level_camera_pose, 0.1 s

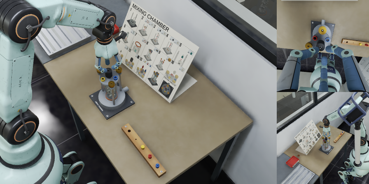R -134 987 858, 0 100 0, 22 0 -98, 25, tips 0 -20 146, 19 6 146, -16 14 146. Base. Camera 1235, -1 81 59, 100 1 0
R467747464500600500522500402025t500500500i500500500m500500500 B500500500

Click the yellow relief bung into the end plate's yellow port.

R472744455500600500520500402008t500504498i493501498m503493498
